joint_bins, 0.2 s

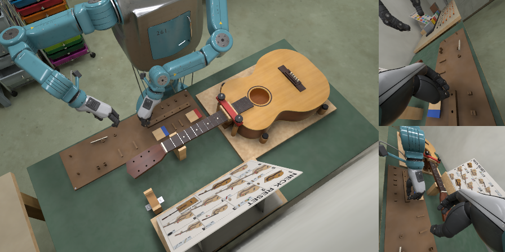R joints 118 104 -105 122 103 -63 -24, 366 -401 204, 0 0 -100, 77 64 0, 41, tips 15 19 125, 24 74 126, 6 74 125. L joints 70 -17 -92 76 41 -60 40, 360 -253 51, 0 0 -100, -50 87 0, 0, tips 16 -40 124, 24 -54 126, 6 -55 125. Torso joints 316. Base. Camera 919 -389 1089, -38 24 -89, 52 85 0

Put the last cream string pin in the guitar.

128 128 128 128 128 128 128 108 128 128 128 128 128 128 128 128 128 129 128 129 130 129 126 128 0 128 127 128 127 129 127 128 128 128 128 128 128 128
